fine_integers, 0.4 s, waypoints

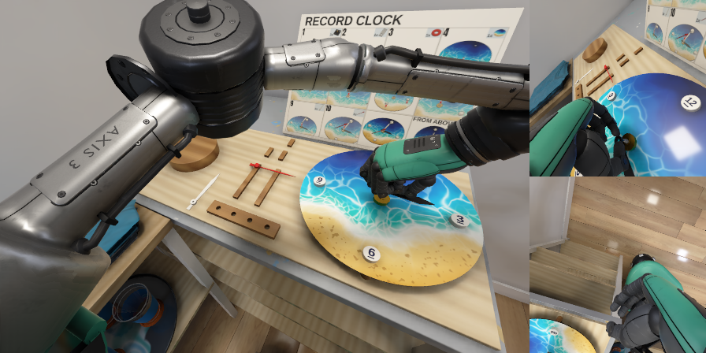R 338 -346 117, 40 82 -40, -17 -37 -92, 14, tips 15 32 125, 21 62 126, 4 62 126, -12 61 122, -28 64 109. L 489 -44 60, 0 -1 -100, -8 -100 1, 3, tips 17 -33 107, 18 -57 108, 6 -44 64, -10 -42 58, -22 -42 52. Base. Head 23 32. Camera 191 34 369, 62 33 -71, 38 -92 -10
33790,-34630,11695,-19469,4394,-3032,1448,1471,3214,12474,2096,6159,12558,374,6164,12571,-1229,6150,12167,-2778,6384,10875,48880,-4400,6039,31318,-1246,-21,257,1661,-3288,10705,1844,-5660,10826,624,-4430,6430,-966,-4202,5754,-2190,-4160,5211,0,0,0,3985,5591

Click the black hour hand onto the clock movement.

33820,-34624,11670,-19470,4396,-3029,1453,1470,3228,12472,2107,6227,12550,372,6158,12574,-1230,6143,12169,-2771,6422,10877,49034,-4356,5964,31302,-1284,-33,56,1627,-3481,10539,1942,-5166,10531,623,-4440,6435,-965,-4143,5821,-2163,-4163,5200,14,-3,-1,3981,5590
